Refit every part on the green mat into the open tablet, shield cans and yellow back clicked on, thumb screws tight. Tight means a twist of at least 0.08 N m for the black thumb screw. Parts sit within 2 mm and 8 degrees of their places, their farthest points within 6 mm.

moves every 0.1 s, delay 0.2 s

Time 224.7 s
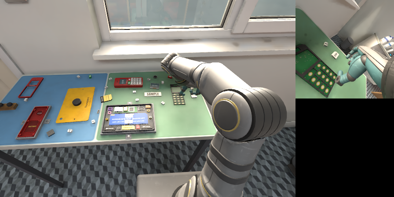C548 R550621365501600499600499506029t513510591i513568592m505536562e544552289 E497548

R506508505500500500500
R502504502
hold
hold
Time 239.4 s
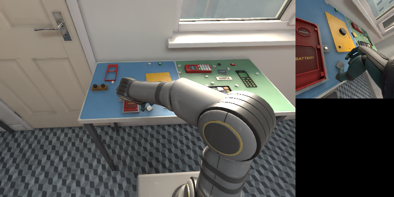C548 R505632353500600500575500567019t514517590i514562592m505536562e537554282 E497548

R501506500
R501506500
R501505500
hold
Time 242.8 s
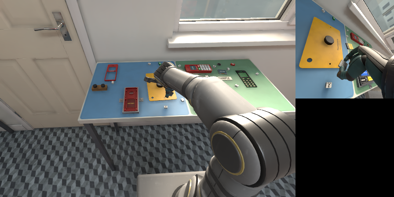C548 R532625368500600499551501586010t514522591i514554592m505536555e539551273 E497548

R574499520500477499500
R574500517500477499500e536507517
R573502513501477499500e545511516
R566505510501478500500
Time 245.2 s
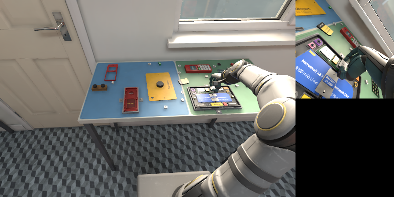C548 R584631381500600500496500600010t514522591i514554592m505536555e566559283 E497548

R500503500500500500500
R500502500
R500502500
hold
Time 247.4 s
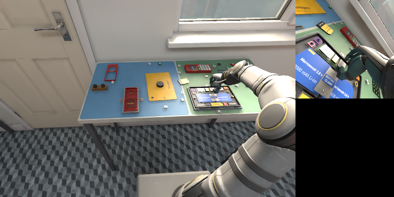C548 R584631381500600500495500600013t514521591i514557591m505536562e567560284 E497548

R500501500t500501500
R500502500i500499500
R500504500499500500500t500502498i501495498m500500499
R500504500t500501500i500499500m500501500
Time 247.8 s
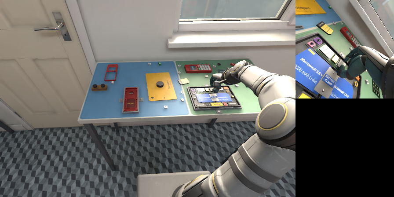C548 R584631381500600500495500600006t515526591i515552591m505536562e567560284 E497548

R500505501t500503499i500497499
R500506501t500500501i500502501m500500501
R500508500i500502501
R500509500
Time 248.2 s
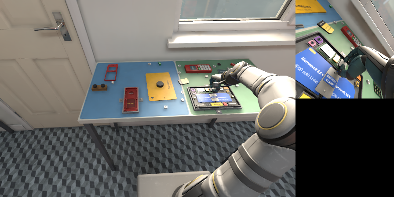C548 R584632381500600499495501600003t515528590i515550591m505537562e567560284 E497548

R500510500t500498501i499503502
R500511500i499503502
Rt500498502i499504503
R500510500499500500500
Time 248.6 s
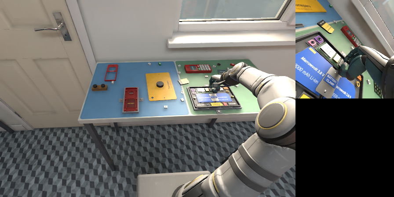C548 R581628382500600500495500600003t515528589i515550590m505536562e564556285 E497548

R500506500t500497503i499505504
R500501500
R500497500i498506505
R500494500t499497503
R501494500
R501496501t500501500i499504502
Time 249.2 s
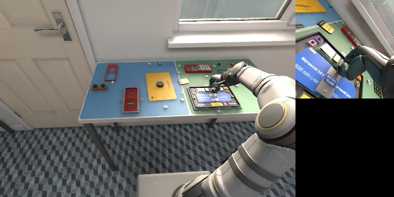C548 R580628382500600500495500600004t515527590i515551591m505536562e564555285 E497548

Rt500501499i500499499
Ri501497497
R500500500i501496497
hold
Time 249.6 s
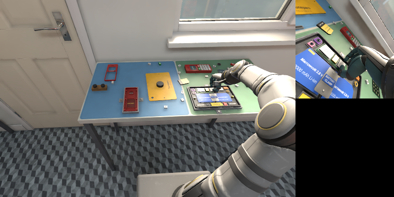C548 R584631381500600500495500600008t514526591i514556594m505536562e567560284 E497548

R500497500t500494500i499506500
R499491500500499500500t500492500i499508500
R497485501500493500500
R494482503500485500500
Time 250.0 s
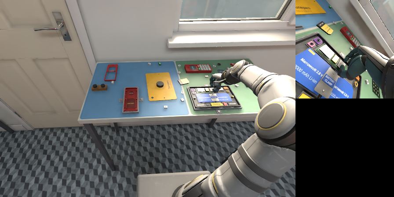C548 R584631381500600499495501600008t514525591i515554592m505536562e567560284 E497548

R490484505500474500500
R486489507500465500500
R484493507500459500500
R483497508500458500500
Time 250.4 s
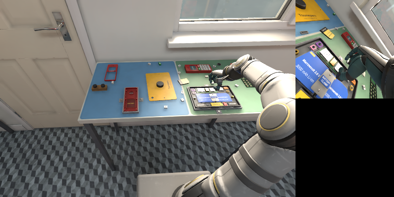C548 R582626382500600499481501598017t514518591i514560592m505536562e568561284 E497548

R484499507501461500500
R486501506500466501500
R490502505500474501500
R494503504500483501500
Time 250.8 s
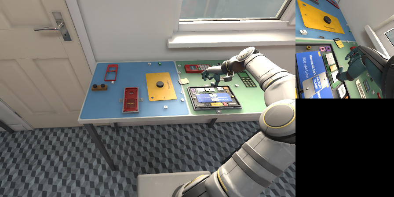C548 R577624384501600500438501579018t514518591i514560592m505536562e577568290 E497548

R496503502500491500500
hold
hold
hold
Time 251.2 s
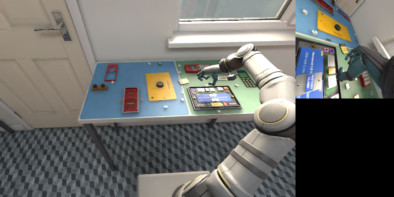C548 R574625385500600500421500561018t514518591i514560592m505536562e579574295 E497548

R494500501500497500500t500498500i500502500
R487500502500494500500t497492500i499508500
R474500504500490500500t497491500i499509500
R462501505500486500500
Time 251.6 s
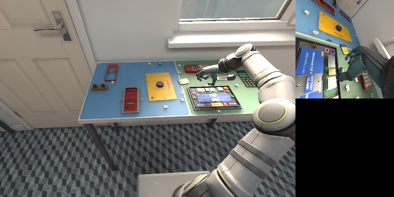C548 R573625385500600500420500559019t514517591i514562592m505536562e579575296 E497548

R448501506500480500500t501497500
R437501508500476500500
R430501509500473500500
R427501509500472500500
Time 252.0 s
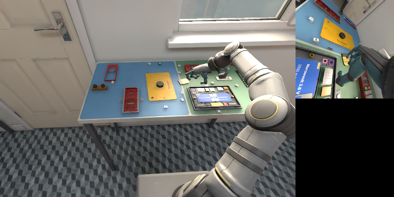C548 R560625387500600500410500544031t512509591i513570592m505536562e577576300 E497548

R428501509500472500500
R431501508500474500500
R440504507500477500500
R452506506500482501500
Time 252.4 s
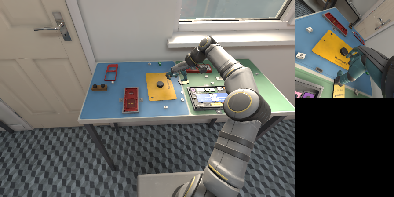C548 R536626390501600500401501513031t513509591i513570592m505536562e568580310 E497548

R468508504500488501500
R482509502500493500500
hold
R498503500
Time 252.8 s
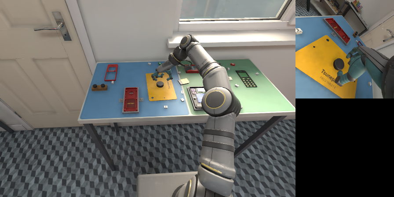C548 R520628392500600500400500493031t513509591i513570592m505536562e558587319 E497548

R500501500
hold
hold
hold
R501501500500500501500
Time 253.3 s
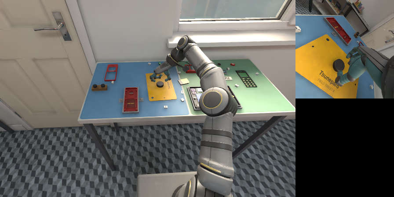C548 R519629392501600500400501491031t513509591i513570592m505536562e556588320 E497548

R500503498
R500505498500499501500
R500505498
R500506499
R500507499
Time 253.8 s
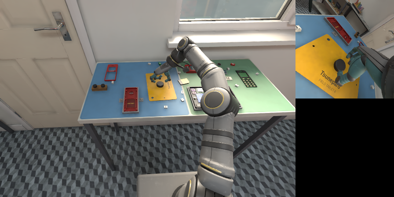C548 R519630392500600500400500491031t513509591i513570592m505536562e557588320 E497548

R501507499
R501507500
R501507500
R500506500
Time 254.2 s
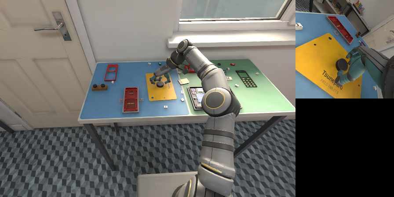C548 R519633391500600500400500490031t513509591i513570592m505536562e558588320 E497548

R500505500
hold
hold
hold
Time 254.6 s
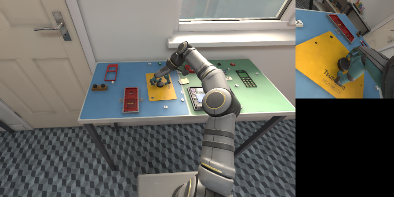C548 R519635391500600500400500491031t513509591i513570592m505536562e558589320 E497548

Rt500502500i500497500
Rt500504500i500495500
hold
Rt501503500i501495500
Rt501505500i501495500
Ri501495500
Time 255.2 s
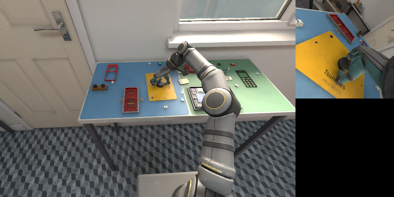C548 R519635392500600500400500491026t513512591i513566592m505536562e558589320 E497548

Rt500502500i500499500
Rt499501499i500497499m500500499
Rt500505498i501493497m500500497
Rt500508497i501490496
Rt501508498m500500497
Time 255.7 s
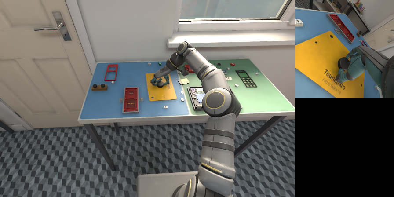C548 R519635392500600500400500491022t513515591i514562592m505536562e558589320 E497548

Rt501510498i502490497m500500497
hold
Rm500500497
hold
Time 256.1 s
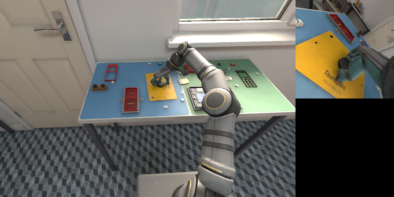C548 R519635392500600500400500491021t513515591i514561591m505536558e558589320 E497548

hold
R501495500m500500498
R502490499500501500500
R508482498500506500500
R517476496500512500500m500501499e516483485
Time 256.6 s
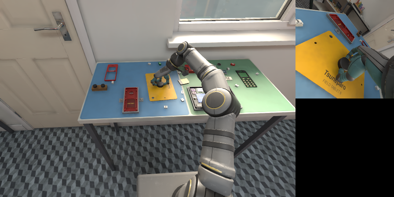C548 R519635392500600500400500491020t513516591i515561591m505537555e558589320 E497548

R533474493500523500500
R548476489500533500500
R560483486500541500500
R566490484499545500500
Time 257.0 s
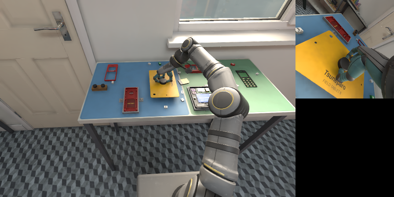C548 R524628391500600500400500503021t513516591i515561591m505537553e563584316 E497548

R568496484499547500500
R569499484499548500500
R569500484500548500500
R568500484500547500500
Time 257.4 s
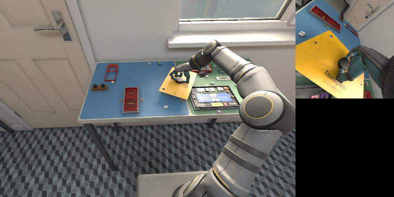C548 R545624386500600500413500550021t513516591i515561591m505537553e572570298 E497548

R567500485500546500500
R564500486500544499500
R556502487500539499500
R545504489500532499500
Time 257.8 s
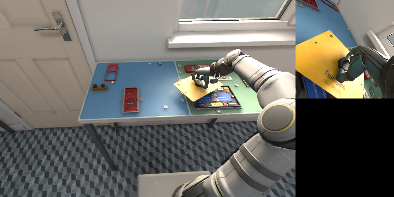C548 R567624381499600500453500588021t513516591i515561591m505537553e569561284 E497548

R530507493500521500500
R517508497500512500500
R508507499
hold
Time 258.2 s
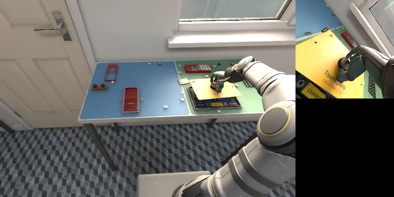C548 R584625377500600500491500600021t513516591i515561591m505537553e564557280 E497548

hold
hold
R497500495500500499500
R494501490500501499500
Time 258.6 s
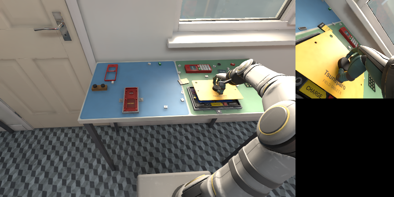C548 R586627376500600500495500600021t513516591i515561591m505537553e564558280 E497548

R491503485499502498500
R490504484
R492505487t502509497i501490497m500500499
R494505491
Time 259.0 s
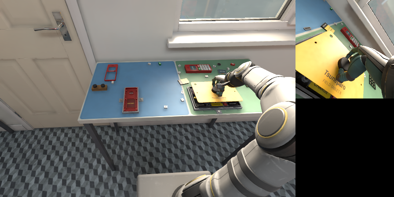C548 R584628373501600500497500600021t513516591i515561591m505537553e562556278 E497548

R497505495
R499504498
R500504500
R500503500
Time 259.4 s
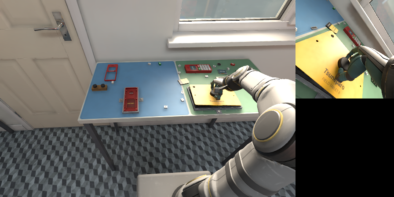C548 R582629370502600499497501600021t515516591i514561592m505537552e558555276 E497548

R500503500
hold
hold
hold
